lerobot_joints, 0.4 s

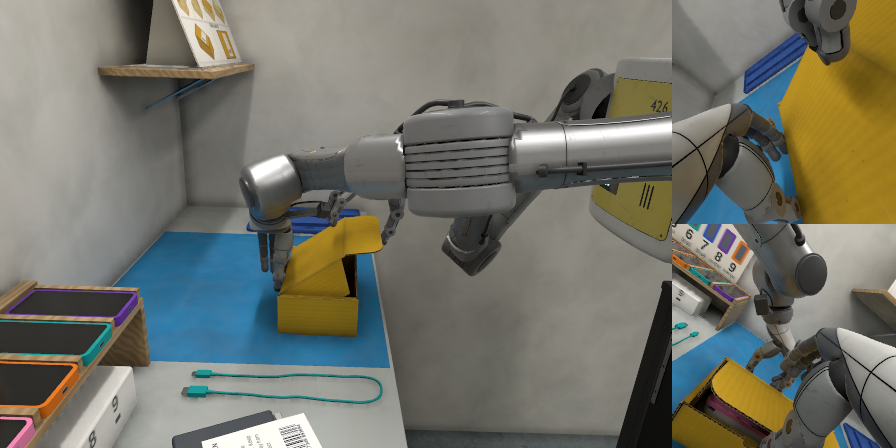R joints 29 9 -44 131 -21 -106 44, 550 -60 1016, 36 -1 -93, 93 -1 36, 81, tips 11 2 134, 25 99 135, 7 99 135, -11 100 131. L joints 83 29 -85 77 105 -42 -26, 694 -65 916, 0 0 -100, -14 99 0, 53, tips 13 -16 134, 25 -85 135, 6 -86 135, -12 -86 132. Torso joints 743. Base. Camera 591 745 1316, 0 -94 -34, -100 -1 3
{"right_j1.pos": 28.6, "right_j2.pos": 9.2, "right_j3.pos": -44.1, "right_j4.pos": 131.0, "right_j5.pos": -20.8, "right_j6.pos": -106.5, "right_j7.pos": 44.3, "right_grip.pos": 78, "right_thumb_x.pos": 10.7, "right_thumb_y.pos": 2.2, "right_thumb_z.pos": 133.9, "right_index_x.pos": 25.1, "right_index_y.pos": 99.3, "right_index_z.pos": 135.3, "right_middle_x.pos": 6.8, "right_middle_y.pos": 99.3, "right_middle_z.pos": 135.5, "right_ring_x.pos": -11.1, "right_ring_y.pos": 100.0, "right_ring_z.pos": 131.3, "left_j1.pos": 82.8, "left_j2.pos": 28.7, "left_j3.pos": -85.1, "left_j4.pos": 77.5, "left_j5.pos": 105.0, "left_j6.pos": -41.5, "left_j7.pos": -25.9, "left_grip.pos": 51, "left_thumb_x.pos": 12.9, "left_thumb_y.pos": -16.3, "left_thumb_z.pos": 134.1, "left_index_x.pos": 24.9, "left_index_y.pos": -85.4, "left_index_z.pos": 134.9, "left_middle_x.pos": 6.4, "left_middle_y.pos": -85.9, "left_middle_z.pos": 135.4, "left_ring_x.pos": -11.5, "left_ring_y.pos": -86.5, "left_ring_z.pos": 131.7, "t1.pos": 742.7, "forward.pos": 0.0, "left.pos": 0.0, "turn_left.pos": 0.0}

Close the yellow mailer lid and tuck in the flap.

{"right_j1.pos": 24.4, "right_j2.pos": 12.9, "right_j3.pos": -47.9, "right_j4.pos": 128.3, "right_j5.pos": -26.9, "right_j6.pos": -95.4, "right_j7.pos": 49.4, "right_grip.pos": 78, "right_thumb_x.pos": 10.5, "right_thumb_y.pos": 2.5, "right_thumb_z.pos": 133.7, "right_index_x.pos": 25.1, "right_index_y.pos": 99.4, "right_index_z.pos": 135.3, "right_middle_x.pos": 6.7, "right_middle_y.pos": 99.4, "right_middle_z.pos": 135.5, "right_ring_x.pos": -11.1, "right_ring_y.pos": 100.1, "right_ring_z.pos": 131.3, "left_j1.pos": 82.8, "left_j2.pos": 28.6, "left_j3.pos": -85.1, "left_j4.pos": 77.5, "left_j5.pos": 105.0, "left_j6.pos": -41.5, "left_j7.pos": -25.9, "left_grip.pos": 51, "left_thumb_x.pos": 12.6, "left_thumb_y.pos": -16.2, "left_thumb_z.pos": 134.1, "left_index_x.pos": 24.9, "left_index_y.pos": -85.3, "left_index_z.pos": 135.0, "left_middle_x.pos": 6.4, "left_middle_y.pos": -86.0, "left_middle_z.pos": 134.7, "left_ring_x.pos": -11.5, "left_ring_y.pos": -86.6, "left_ring_z.pos": 131.7, "t1.pos": 743.6, "forward.pos": 0.0, "left.pos": 0.1, "turn_left.pos": 0.0}
